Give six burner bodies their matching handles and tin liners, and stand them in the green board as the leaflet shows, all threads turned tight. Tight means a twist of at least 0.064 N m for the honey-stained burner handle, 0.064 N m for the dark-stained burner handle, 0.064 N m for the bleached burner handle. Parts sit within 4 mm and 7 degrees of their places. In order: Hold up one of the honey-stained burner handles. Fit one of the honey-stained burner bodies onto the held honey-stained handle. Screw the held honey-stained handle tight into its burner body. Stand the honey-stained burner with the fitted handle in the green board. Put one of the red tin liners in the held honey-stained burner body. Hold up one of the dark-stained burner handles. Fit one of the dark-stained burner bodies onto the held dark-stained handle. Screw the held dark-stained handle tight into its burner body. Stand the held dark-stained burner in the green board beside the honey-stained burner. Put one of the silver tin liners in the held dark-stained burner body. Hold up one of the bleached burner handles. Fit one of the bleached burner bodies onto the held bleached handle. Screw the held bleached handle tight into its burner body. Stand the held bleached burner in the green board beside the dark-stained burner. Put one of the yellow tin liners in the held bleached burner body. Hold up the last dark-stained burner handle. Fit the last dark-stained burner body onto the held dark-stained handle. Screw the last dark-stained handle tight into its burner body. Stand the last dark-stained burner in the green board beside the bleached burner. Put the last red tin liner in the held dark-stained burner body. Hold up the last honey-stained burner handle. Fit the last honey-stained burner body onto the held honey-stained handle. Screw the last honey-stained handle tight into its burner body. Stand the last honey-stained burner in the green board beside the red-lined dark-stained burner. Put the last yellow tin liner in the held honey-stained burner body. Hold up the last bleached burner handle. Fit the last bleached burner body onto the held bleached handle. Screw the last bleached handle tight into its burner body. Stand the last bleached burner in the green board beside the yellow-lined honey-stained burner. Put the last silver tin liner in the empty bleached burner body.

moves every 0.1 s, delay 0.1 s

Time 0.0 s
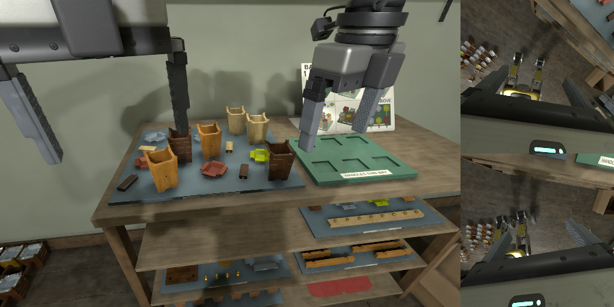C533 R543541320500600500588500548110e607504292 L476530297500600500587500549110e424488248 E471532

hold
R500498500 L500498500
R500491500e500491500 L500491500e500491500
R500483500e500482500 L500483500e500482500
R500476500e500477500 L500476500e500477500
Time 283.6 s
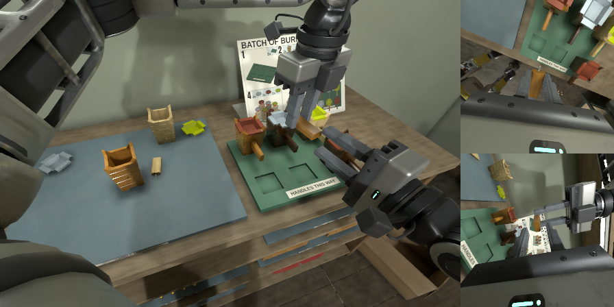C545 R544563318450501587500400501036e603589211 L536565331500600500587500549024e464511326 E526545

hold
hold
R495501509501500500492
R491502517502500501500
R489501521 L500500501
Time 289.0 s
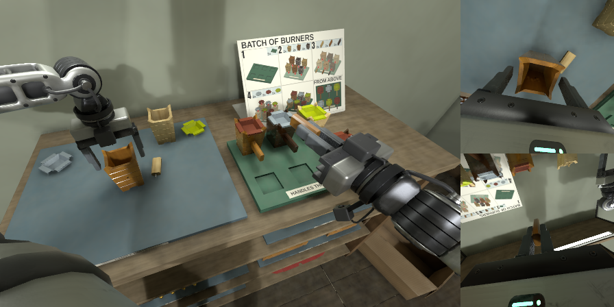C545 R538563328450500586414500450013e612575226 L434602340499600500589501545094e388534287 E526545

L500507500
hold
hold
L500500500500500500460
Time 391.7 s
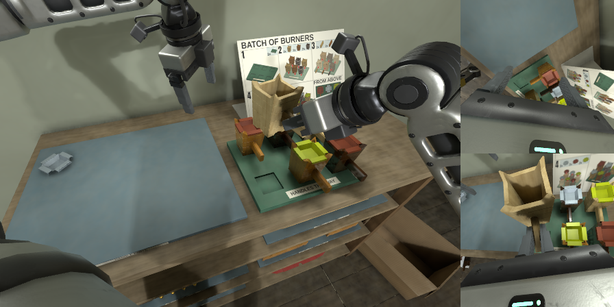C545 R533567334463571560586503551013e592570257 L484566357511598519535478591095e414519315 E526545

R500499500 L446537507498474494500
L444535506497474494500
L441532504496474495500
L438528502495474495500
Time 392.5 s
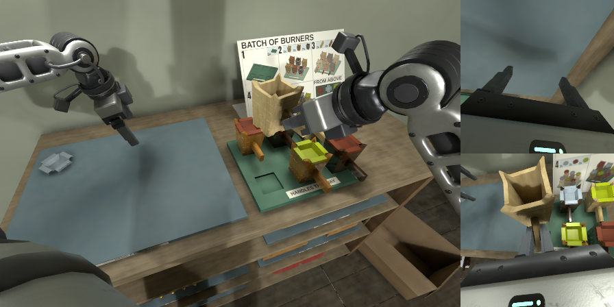C545 R533566334463571560586503551013e592570258 L434593361511598518458489590095e390533290 E526545

L433518496493476500500e494506485
L433518495492477501500e497504491
L433518494492477501500e499501498
L432518494492479502500e502500504
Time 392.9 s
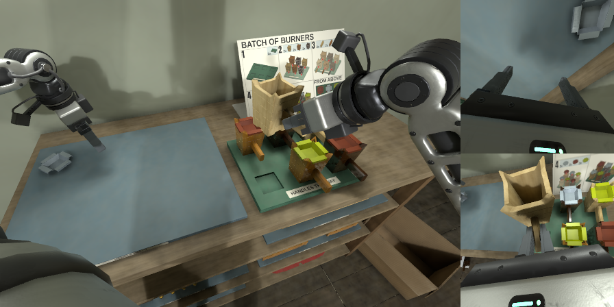C545 R533566334463571560586502551013e592570258 L405601359507599510428498570095e387535284 E526545

L435519494493481503500
L449520497496485503500
L464520500499489502500
L481513501
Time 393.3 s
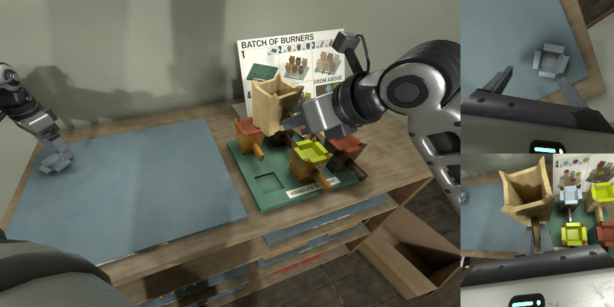C545 R533566334463571560586502551013e592570258 L379609357503600501412502547095e388535287 E526545

L493505501
L500500501500500500500
hold
hold
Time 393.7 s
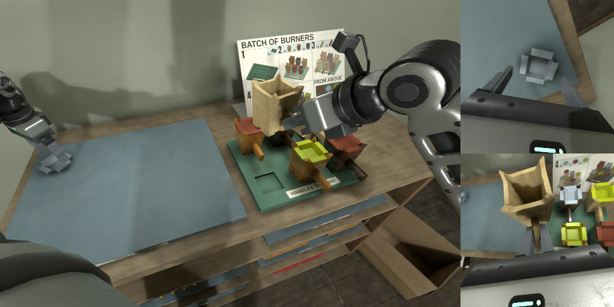C545 R533566334463571560586502551013e592570258 L374613357503600501409502542095e389535290 E526545

L499504496499500502500
L497509493499500503500
L497514495
L499516499
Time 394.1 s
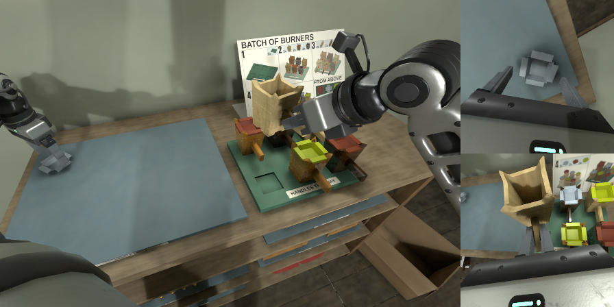C545 R533566334463571560586502551013e592570258 L373614356500600500409500542095e389535290 E526545

L500514500
L500509500
L500504500
hold
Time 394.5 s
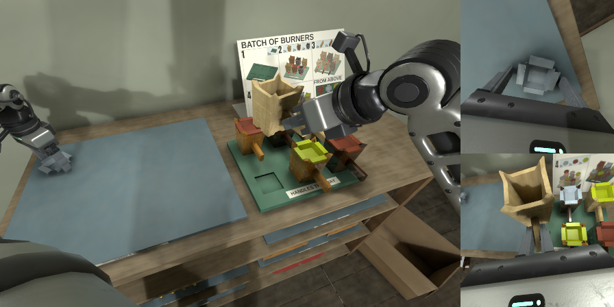C545 R533566334463571560586502551013e592570258 L373620355500600500409500542095e390535292 E526545

hold
L500500500500500501478
hold
hold
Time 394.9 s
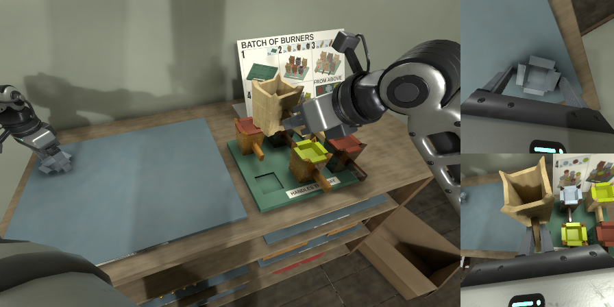C545 R533566334463571560586502551013e592570258 L373620355499600500409499542087e390535292 E526545

hold
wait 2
L508485499499503499500
L519471498499507499500
L534465496500512500500
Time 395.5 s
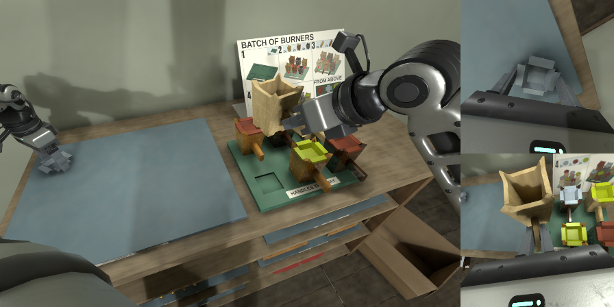C545 R533566334463571560586503551013e592570258 L375616355500600500411500545077e389535288 E526545

L547466493500517500500
L554467493500520500500
L556468493499521500500
L557469493499522500500
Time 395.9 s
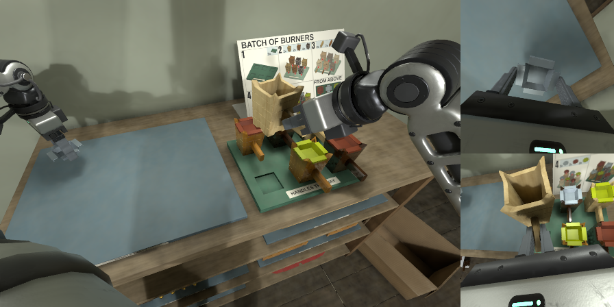C545 R533566334463571560586502551013e592570258 L392604353499600501422499563077e386535282 E526545

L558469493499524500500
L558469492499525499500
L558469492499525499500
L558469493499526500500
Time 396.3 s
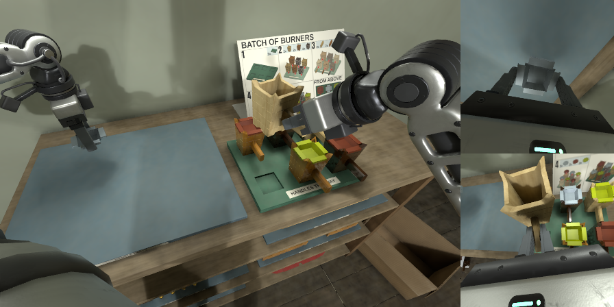C545 R533566334463571560586502551013e592570258 L416590350499600501448499585077e386534284 E526545

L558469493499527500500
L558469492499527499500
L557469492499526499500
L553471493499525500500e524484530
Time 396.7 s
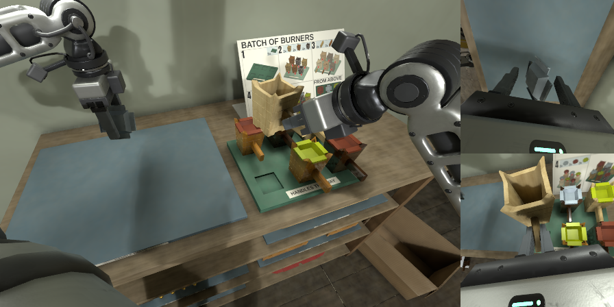C545 R533566334463571560586502551013e592570258 L441577347499600500485500599073e392531295 E526545

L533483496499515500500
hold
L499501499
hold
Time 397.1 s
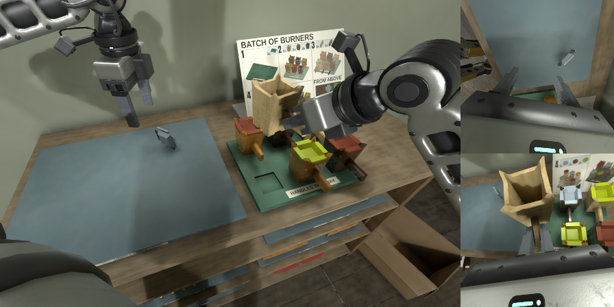C545 R533566334463571560586502551013e592570258 L455569345499600499508501600073e399527303 E526545

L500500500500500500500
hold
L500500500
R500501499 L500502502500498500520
